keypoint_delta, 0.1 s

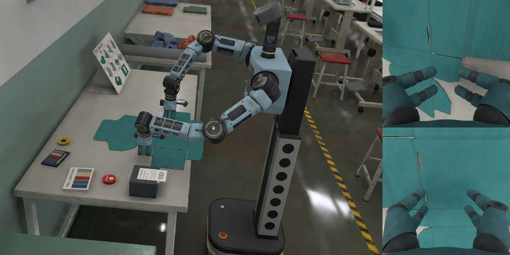R -34 975 1809, 0 100 0, -5 0 -100, 75, tips 19 -46 131, 19 46 131, -19 46 131, -19 -46 131. L -129 993 1569, 3 88 47, -4 47 -88, 28, tips 19 22 109, 19 -22 109, -19 -22 109, -19 22 109. Base. Camera 1807, 4 48 87, 100 -8 0

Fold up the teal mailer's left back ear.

R499524498499499505499499496t500500499i500500500m500500500r500500500 L498512498501498503500502495t500500500i500500500m500500500r500500500 B500500500
